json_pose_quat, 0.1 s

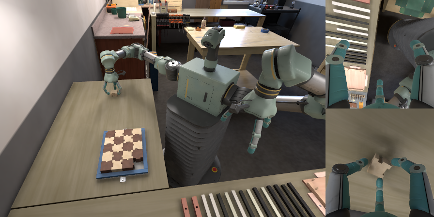R 288 -536 34, 0 0 -100, 72 69 0, 62, tips 0 -39 147, 34 20 147, -34 19 147. L 318 310 291, 0 0 -100, 0 -100 0, 142, tips 0 82 147, 71 -41 147, -71 -41 147. Base. Camera 802 347 703, -58 -49 -64, -66 75 3
{"right": {"position": [0.288, -0.536, 0.034], "rotation": [0.002, -0.392, -0.920, 0.000], "gripper": 0.062, "thumb": [0.000, -0.039, 0.147], "index": [0.034, 0.020, 0.147], "middle": [-0.034, 0.019, 0.147]}, "left": {"position": [0.318, 0.310, 0.291], "rotation": [0.001, -1.000, 0.000, 0.001], "gripper": 0.142, "thumb": [0.000, 0.082, 0.147], "index": [0.071, -0.041, 0.147], "middle": [-0.071, -0.041, 0.147]}, "base": [0.000, 0.000, 0.000]}

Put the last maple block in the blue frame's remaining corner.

{"right": {"gripper": 0.043, "thumb": [0.000, -0.027, 0.147], "index": [0.024, 0.014, 0.147], "middle": [-0.023, 0.013, 0.147]}, "left": {"rotation": [0.000, -1.000, 0.000, 0.001]}}
